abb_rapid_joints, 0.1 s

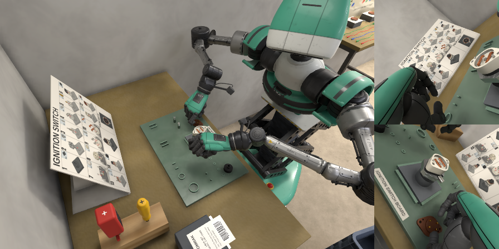R joints 96 62 -80 134 56 -72 49, 481 -123 28, 3 -8 -100, 91 41 0, 18, tips 17 24 106, 17 70 108, 7 44 74, -10 40 66, -21 39 59. L joints 99 57 -88 123 23 -39 55, 601 62 89, 56 -16 -81, -62 56 -54, 3, tips 18 -34 107, 18 -60 108, 6 -43 74, -10 -40 66, -21 -39 60. Torso joints 128. Base. Camera 851 440 745, -34 -58 -74, -87 50 0
T_ROB_R: MoveAbsJ [95.6,61.9,-79.8,133.7,56.0,-72.3,49.4], vmax, fine, tool0;
T_ROB_R: g_MoveTo 17.8;
T_ROB_R: Set_thumb [16.7,24.0,106.5];
T_ROB_R: Set_index [16.8,69.6,108.1];
T_ROB_R: Set_middle [6.6,44.0,74.1];
T_ROB_R: Set_ring [-10.1,40.2,66.0];
T_ROB_R: Set_little [-21.1,39.4,59.1];
T_ROB_L: MoveAbsJ [98.7,57.4,-87.8,122.9,22.6,-39.3,54.9], vmax, fine, tool0;
T_ROB_L: g_MoveTo 2.7;
T_ROB_L: Set_thumb [17.8,-33.7,106.9];
T_ROB_L: Set_index [18.4,-59.5,108.2];
T_ROB_L: Set_middle [6.1,-43.2,74.4];
T_ROB_L: Set_ring [-9.8,-40.1,66.2];
T_ROB_L: Set_little [-21.3,-39.1,59.7];
Set_torso [127.6];
Set_base [0.0,0.0,0.0];

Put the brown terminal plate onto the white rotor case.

T_ROB_R: MoveAbsJ [95.4,61.8,-79.9,133.7,55.8,-72.3,49.4], vmax, fine, tool0;
T_ROB_R: g_MoveTo 17.9;
T_ROB_R: Set_thumb [16.7,24.2,106.5];
T_ROB_R: Set_index [16.9,69.2,107.9];
T_ROB_R: Set_middle [6.5,43.1,73.7];
T_ROB_R: Set_ring [-10.1,40.2,66.2];
T_ROB_R: Set_little [-21.5,39.4,59.3];
T_ROB_L: MoveAbsJ [96.1,57.1,-86.4,123.5,16.3,-41.9,58.7], vmax, fine, tool0;
T_ROB_L: g_MoveTo 3.0;
T_ROB_L: Set_thumb [17.8,-33.3,106.5];
T_ROB_L: Set_index [18.3,-59.3,108.3];
T_ROB_L: Set_middle [5.6,-43.4,74.2];
T_ROB_L: Set_ring [-10.5,-40.1,65.7];
T_ROB_L: Set_little [-21.5,-39.1,58.9];
